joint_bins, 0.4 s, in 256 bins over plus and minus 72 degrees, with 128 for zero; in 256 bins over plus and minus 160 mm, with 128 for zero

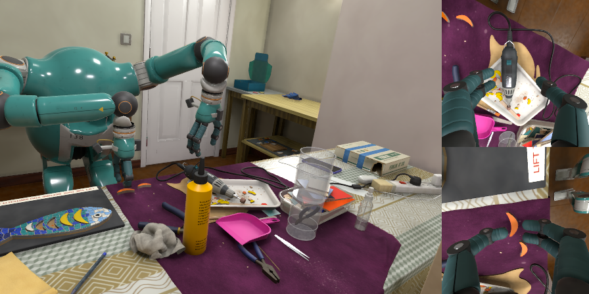R joints 108 36 -65 89 81 -96 -99, 521 5 26, 2 0 -100, -100 10 -2, 21, tips 0 -20 130, 12 18 131, -12 18 131. L joints 143 56 -116 69 -55 91 142, 590 228 145, -18 8 -98, -33 93 13, 69, tips 0 44 145, 12 -43 147, -12 -42 147. Torso joints 335. Base. Camera 1338 -272 450, -76 57 -32, 57 82 11

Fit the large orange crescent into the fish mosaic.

128 128 128 128 128 128 127 42 128 128 128 128 128 128 128 128 128 128 128 128 128 128 128 128 140 128 128 128 128 128 128 128 128 128 128 128 128 128
